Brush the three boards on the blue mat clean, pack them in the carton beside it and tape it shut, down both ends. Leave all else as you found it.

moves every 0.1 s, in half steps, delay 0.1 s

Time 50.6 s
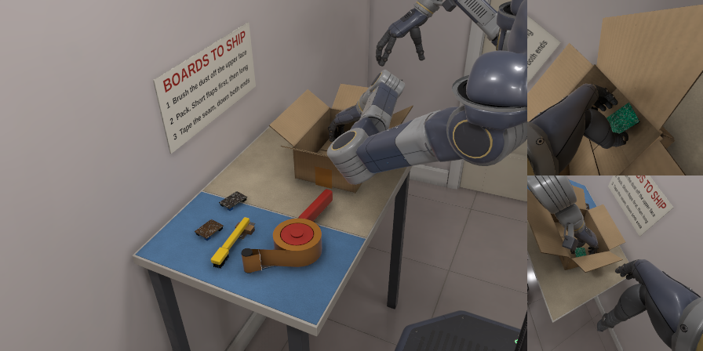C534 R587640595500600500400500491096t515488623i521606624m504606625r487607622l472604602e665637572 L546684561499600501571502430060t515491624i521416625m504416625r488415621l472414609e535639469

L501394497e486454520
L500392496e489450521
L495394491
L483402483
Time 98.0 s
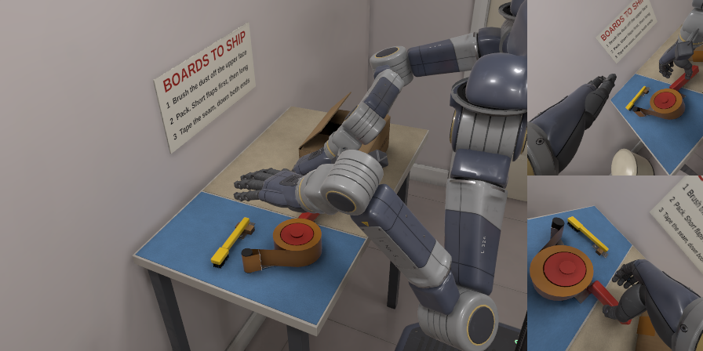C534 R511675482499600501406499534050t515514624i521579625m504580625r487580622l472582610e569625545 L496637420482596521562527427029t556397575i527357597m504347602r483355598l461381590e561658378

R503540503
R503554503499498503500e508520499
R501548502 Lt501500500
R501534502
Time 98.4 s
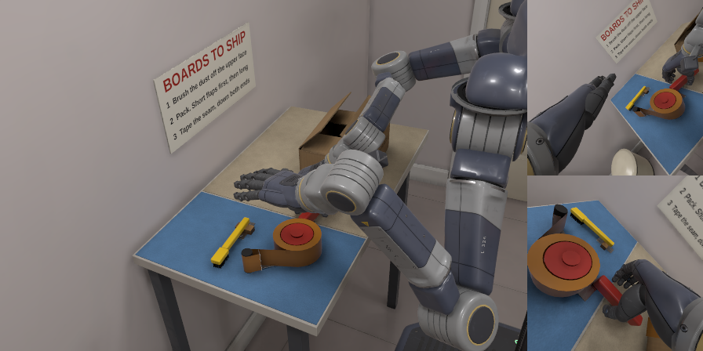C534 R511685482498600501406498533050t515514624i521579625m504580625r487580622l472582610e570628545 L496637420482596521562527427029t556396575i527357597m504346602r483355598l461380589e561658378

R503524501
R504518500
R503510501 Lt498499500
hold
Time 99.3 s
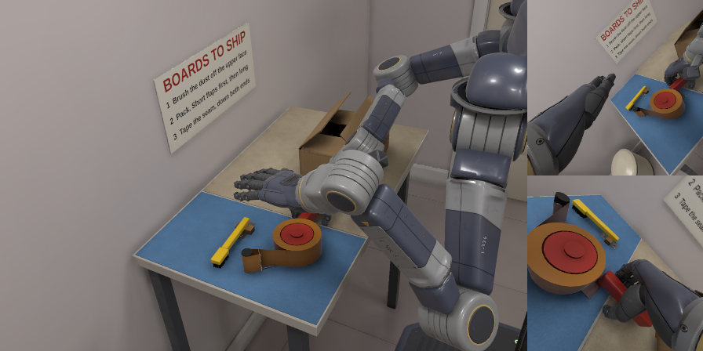C534 R511690482498600500406498533048t515515624i521577625m504578625r487577622l472580610e572632544 L496637420482596521562527427029t556396574i527357597m504346602r483355598l461380589e561658378

Rt500504500i500495500m500495500r500494500l500496500 Lt499500500
Rt500504500i500495500m500495500r500494500
Rt500504500i500495500m500495500r500494500l500496500
Rt500505500i500495500m500495500r500494500l500496500
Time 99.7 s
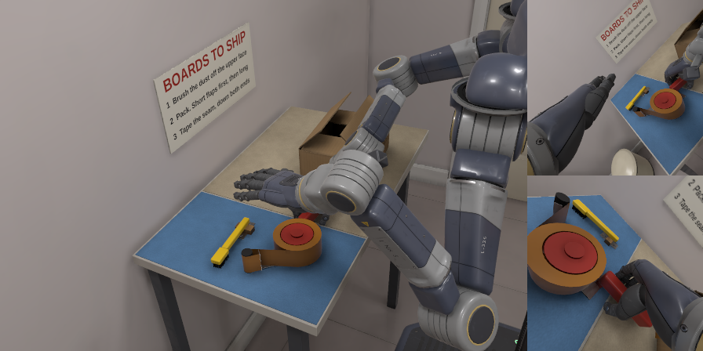C534 R511690482498600500406498533036t515520625i521571625m504572625r487570622l472575610e571632544 L496637420483596521562527427029t555396574i527357597m504346602r483355598l461380589e561658378

Rt499505500i500495500m500495500r500494500l500496500
Rt499505500i500495500m500495500r500494500l500496500
Rt500505500i500495500m500495500r500494500l500495500
Rt500505500i501500500m500495500r500494500l500495500
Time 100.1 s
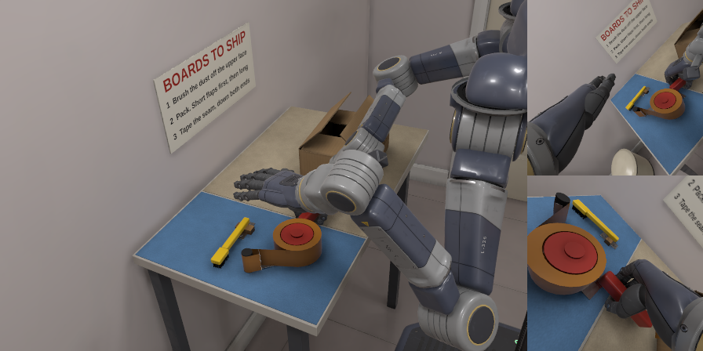C534 R511690482498600500406498533025t515525625i521566626m504566625r487563622l472571610e571632544 L496637420482596521562527427029t555396574i527357597m504346602r483355598l461380589e561658378

Rt500505500i500501500m500495500r500494500l500494500
Rt500500499m500495500r500494500l500494500
Rm500495500r500494500l500494500
Rt501509498i500495499m500499499r500501499l500495500
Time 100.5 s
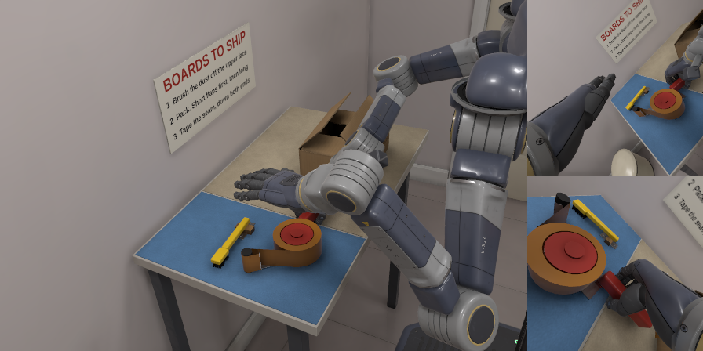C534 R511690482498600500406498533019t515529625i521566626m504560626r487556622l472564610e571632544 L496637420482596521562527427029t555396574i527357597m504346602r483355598l461380589e561658378

Rt502524493i500488497m500497498r500503500
Rt504536486i500483494m500494496
R503498501t504535485i499482493m500491496r501499499
Rt502525488i499479492r501494498
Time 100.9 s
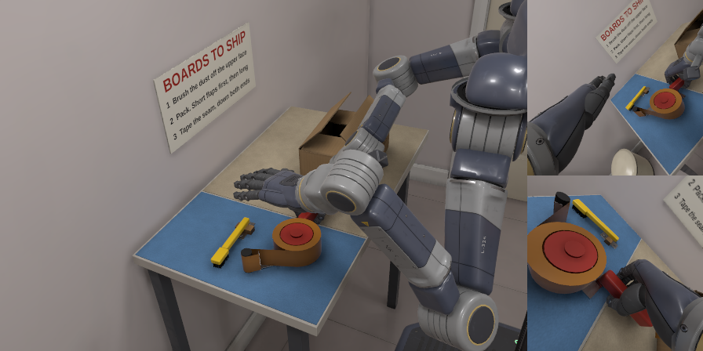C534 R511690482498600500406498533008t516538622i521564625m504558624r487558622l472559610e572632544 L496637420482596521562527427029t555396574i527357597m504346602r483355598l461380589e561658378

Rt501517492i499480493l501496499
Rt501517492i499480493r500497499
Rt501518492m501498500r500498499l502495499
Rt501520491 Ll499498497
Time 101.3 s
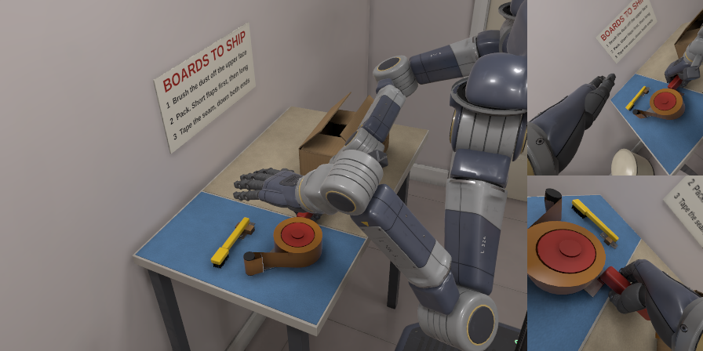C534 R511690482498600500406498533000t517543621i521560624m504551622r488552620l472558609e572632544 L496637420483596521562527427029t555396574i527357597m504346602r483355598l461380589e561658378

hold
Rt502522490i500481493m500497499
hold
hold
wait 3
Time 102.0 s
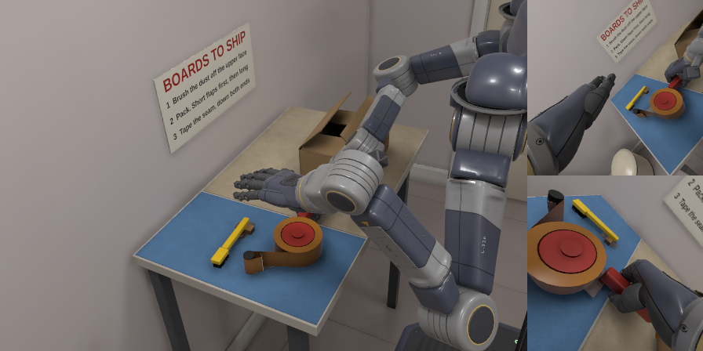C534 R511690482498600500406498533000t516542622i519559624m505549622r488551620l472556609e572632544 L496637420483596521562527427029t555396574i527357597m504346602r483355598l460380589e561658378

hold
Rt501522490m500497498
hold
hold
hold
hold
hold
Rt500521490l502497499
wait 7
Rt500520491m500496498
hold
hold
Rt513515494i502486494m501490492r502488493l505490496
Rt514517493m501489492l506490496
Rm501492494r501488492
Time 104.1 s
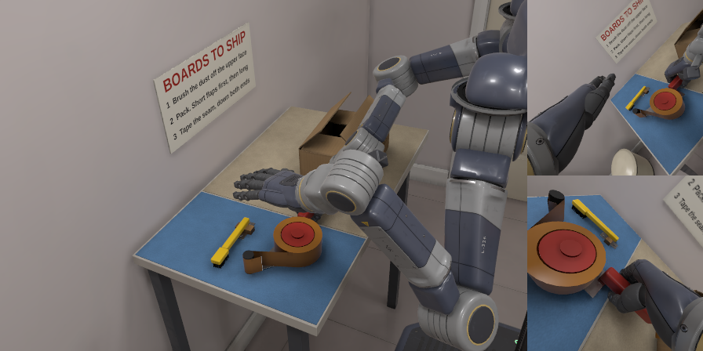C534 R511690482498600500406498533000t521542622i521556623m505544617r490545616l474551608e572632544 L496637420482596521562527427029t555396574i527357597m504346602r483355598l460380588e561658378

Rt507514494m500499500r500489491l502497498
Rt506513494i499489495m500501501r500489491l501497498
Rt505512495i499490495m500496497r502490490l502497498
Rt504511496i499491496m500496496r503491490l503498499 Ll500498497
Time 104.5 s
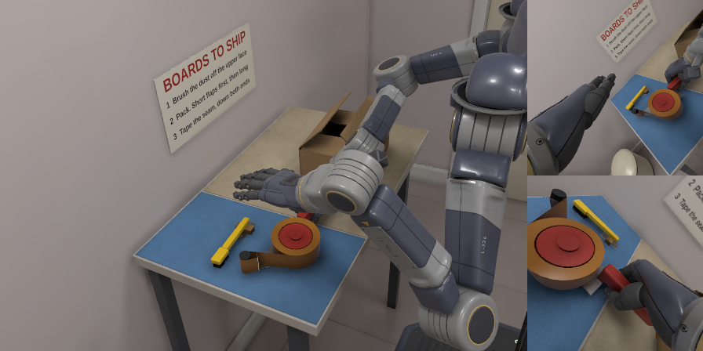C534 R511690482498600500406498533000t530544621i522553622m505540615r490534608l477545605e572632544 L496637420482596521562527427029t555396574i527357597m504346602r483355598l460379588e561658378

Rt503512495i499493497r503491490l502495497
hold
hold
Rt504520489i497488493m500496494r499499496l502499497
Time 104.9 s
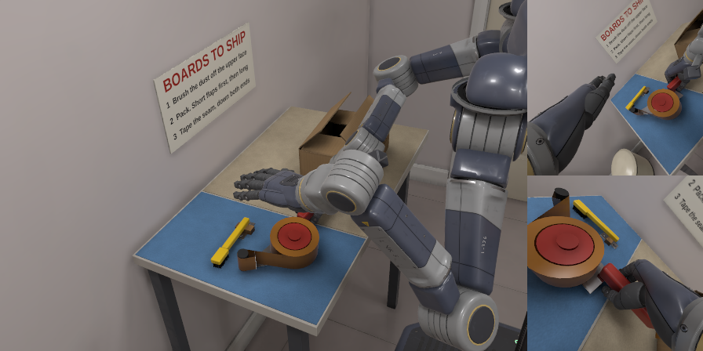C534 R511690482498600500405498533000t534545621i522551620m505536611r492529602l478540602e572632544 L497637420482596521562527427029t555396574i527357597m504346602r483355598l461380588e561658378

Rt502530480m500491490r500492490l507493493
Rt501527481m500491489r499492490l507493492
Ri501492495m500494490l506493492
Rt499512490i501492495m500497493l505495494
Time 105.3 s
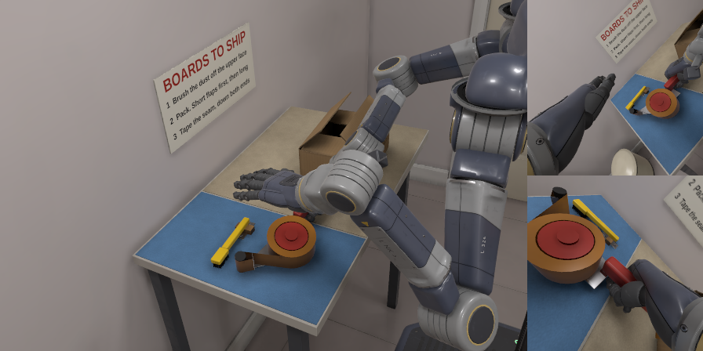C534 R511690482498600500406498533000t537562610i519544616m505528601r492522593l481533596e572632544 L496637420483596521562527427029t555396574i527357597m504346602r483355598l461380588e561658378

Rt498511491m500499494l504497494
Ri500493497m500499495l504497495
Rt494511493i500494498m500500495r499499497l503498495
hold
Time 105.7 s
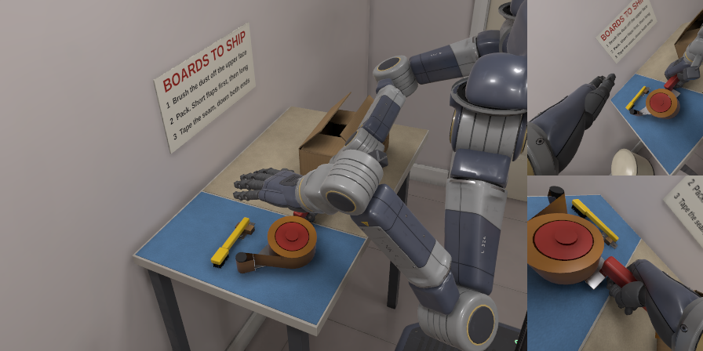C534 R511690482498600501406498533000t537563608i520543615m505526593r491520590l481530591e572632544 L496637420482596521562527427029t555396574i527357597m504346602r483355598l461380588e561658378

hold
Rt506510492m500501496r499499499l504498494
Rm500501496r499498497l505497493
Rm500501496r498498495
Rt504509492m500501495r498498496l505497494
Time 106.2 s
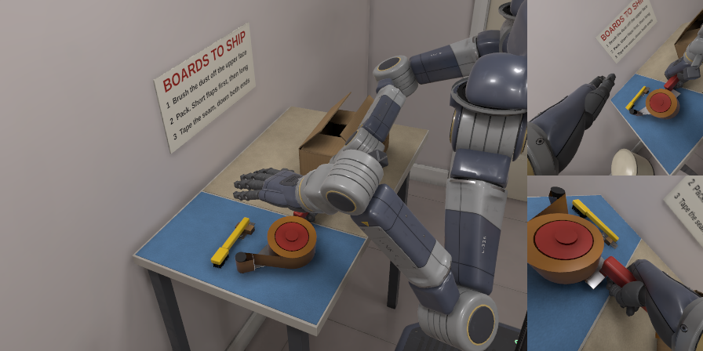C534 R511690482498600500406498533000t538564608i520543616m505527588r491518585l480528588e572632544 L496637420482596521562527427029t555396574i527357597m504346602r483355598l461379588e561658378

hold
Rm500501496r498499499
hold
hold
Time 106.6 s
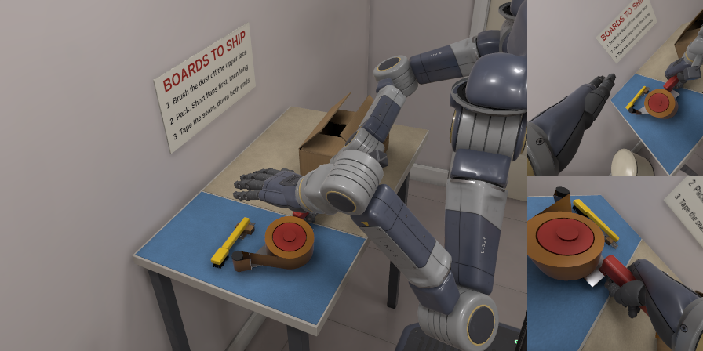C534 R511690482498600500406498533000t542565606i520542615m505528583r489516580l480526584e572632544 L496637420483596521562527427029t555396574i527357597m504346602r483355598l461379588e561658378

Rt506508492m501501495r498499498
R503496501r497498495
R503484501t506508492r497498494
R502466499t505507493m500501498
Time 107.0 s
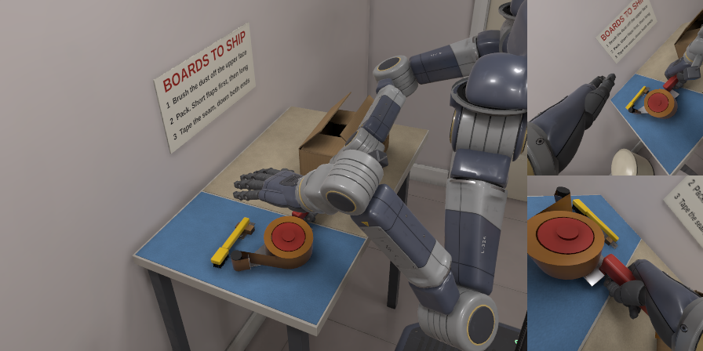C534 R511690482498600501406498533000t545566605i520542615m506528581r488515578l479525584e572632544 L496637420483596521562527427029t555396574i527357597m504346602r483355598l461379588e561658378

R501442497t505508492i500494497r497499496
R504422499t505508492r497499496e490468508
R504404500e486454509
R503394501e486450507
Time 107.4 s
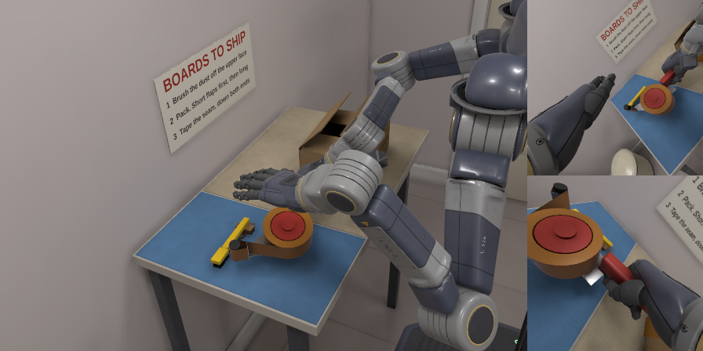C534 R511679482498600501406498533000t548566604i520541615m506529581r487515575l479524582e570627545 L496637420483596521562527427029t555396574i527357597m504346602r483355598l461379588e561658378

R503392501e487452505
R502396499e488452502
R502418499 L503498501
R503446501
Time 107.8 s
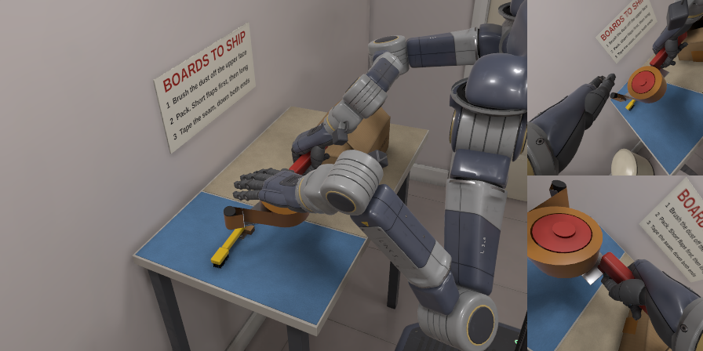C534 R511657482498600501406498533000t549567603i520541615m506529580r486515575l479524582e567616546 L496637420483596521562527427029t555396574i527357597m504346602r483355598l461379588e561658378

R504472500t492506497r497499495
Rr496498493
Rt494506497r496498492
hold
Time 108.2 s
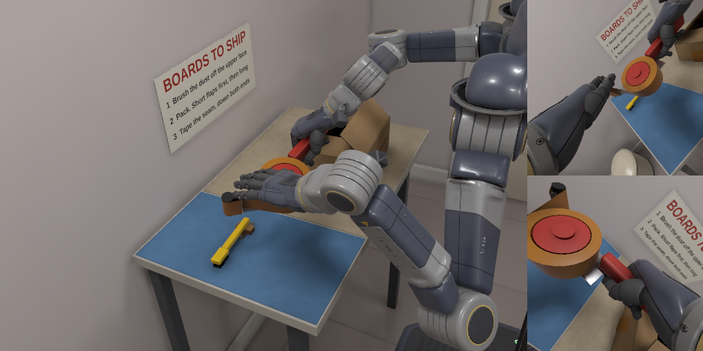C534 R511650482499600502406498533000t546567604i520541615m506529580r486515574l480524582e566613545 L496637420483596521562527427029t555396574i527357597m504346602r483355598l461379588e561658378

Rr496499493
Rt498506496
Re502512499 Ll499498497
R503496501494500502500e505542492
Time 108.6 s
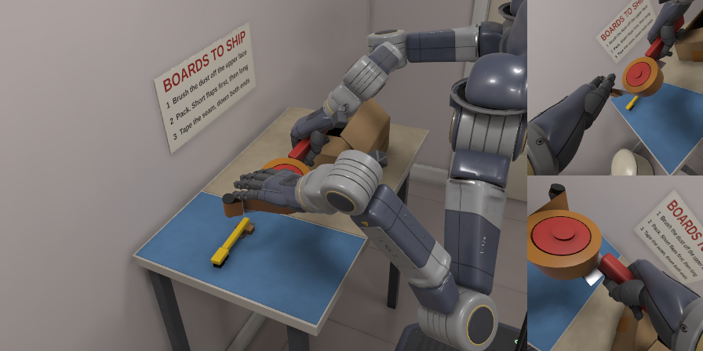C534 R511650482499600502406498533000t546566604i520541615m506529580r485515572l479524582e566613545 L496637420483596521562527427029t555396574i527357597m504346602r483355598l461379587e561658378

Re508566482
R503496501497500503500e511572472 Ll500498497
Re513586461
Re516572462
